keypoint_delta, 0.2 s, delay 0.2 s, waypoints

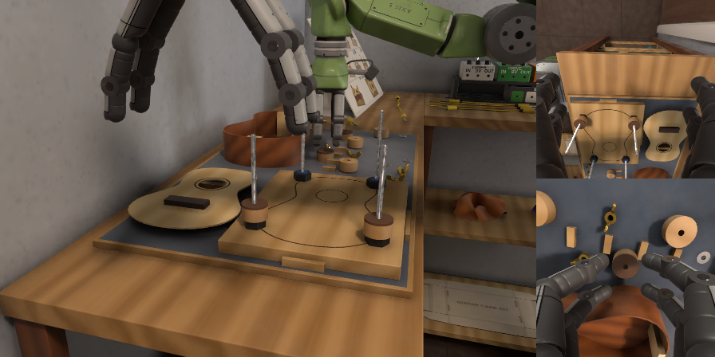R 112 233 880, -1 100 -1, -8 -1 -100, 32, tips 19 -24 146, 18 24 147, -18 24 147, -18 -24 146. L -45 72 362, 0 100 0, -96 0 29, 126, tips 18 74 147, 18 -74 147, -18 -74 147, -18 74 147. Base. Camera 293, 0 34 94, 100 0 0

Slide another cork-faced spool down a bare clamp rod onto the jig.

R500515500501500505500500496t500500500i500501500m500500500r500500500 L500500501 B500500500
